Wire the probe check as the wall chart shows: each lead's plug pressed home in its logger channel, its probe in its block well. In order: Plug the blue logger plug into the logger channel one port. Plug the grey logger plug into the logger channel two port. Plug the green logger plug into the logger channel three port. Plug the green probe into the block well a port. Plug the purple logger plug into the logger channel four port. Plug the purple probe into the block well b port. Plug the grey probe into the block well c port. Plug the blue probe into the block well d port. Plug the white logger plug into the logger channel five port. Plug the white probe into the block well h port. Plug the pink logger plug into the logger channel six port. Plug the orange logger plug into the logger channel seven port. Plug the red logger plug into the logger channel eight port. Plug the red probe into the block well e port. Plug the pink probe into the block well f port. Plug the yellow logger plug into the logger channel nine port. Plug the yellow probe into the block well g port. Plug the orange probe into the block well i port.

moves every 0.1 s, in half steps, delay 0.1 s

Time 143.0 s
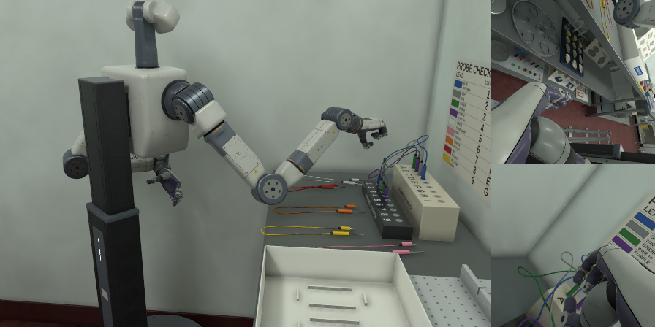C518 R615600608548585522571447546011t518529607i517565608m506543574r490540566l479539559e519621551 L426646612476503403413454520096t515512623i521394624m504394625r487393622l472396602e341628632

R473504558460454475500
R475510557462452474500
R477518556461452472500
R481522557463452471500
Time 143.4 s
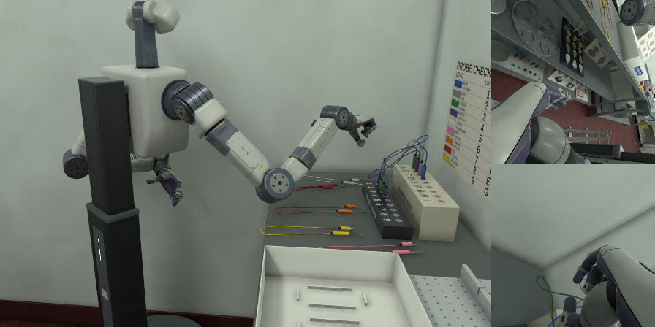C518 R610601619557580516543454578011t518529607i517565608m506543574r490540566l479539559e523616544 L426646612476503403413454520096t515512623i521394624m504394625r487393622l472396602e341628632

R484530558465452471500
R488540556465452471500
R492556557467452470500
R498572556469450469500
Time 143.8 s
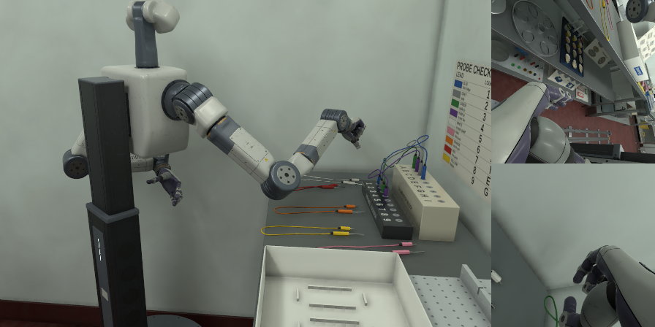C518 R607607630568572517507471595011t518529607i517565608m506543574r490540566l479539559e527611541 L426646612476503403413454520096t515512623i521394624m504394625r487393622l472396602e341628632

R502588555471452470500
R507598551473454470500
R508598542477460475500
R506586532484468481500
